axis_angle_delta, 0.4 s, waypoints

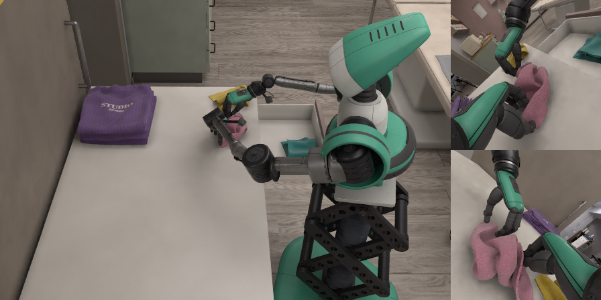R 535 -299 835, 30 16 -94, 83 45 34, 0, tips 15 48 124, 22 52 126, 5 47 126, -13 47 122, -28 49 109. L 534 -173 824, 1 -4 -100, -15 99 -4, 38, tips 14 -21 124, 21 -74 125, 4 -73 125, -12 -74 122, -28 -76 109. Base. Camera 134 1310 2139, 19 -72 -67, -97 -26 1

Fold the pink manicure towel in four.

right position: 0.0 0.0 0.0; rotation: -0.19 0.89 0.41 0.7; thumb: 0.6 4.0 -2.4; index: -0.4 -2.5 -1.3; middle: 0.0 -1.2 -0.7; ring: 0.0 0.1 0.0; little: 0.0 0.1 0.0
left position: 0.0 0.0 -0.6; rotation: 0.00 0.59 0.81 0.8; gripper: 3.8; thumb: 0.0 0.0 0.0; index: 0.0 0.0 0.0; middle: 0.0 -0.1 0.0; ring: 0.0 0.0 0.0; little: 0.0 0.0 0.0
base: 0.0 0.0 0.0
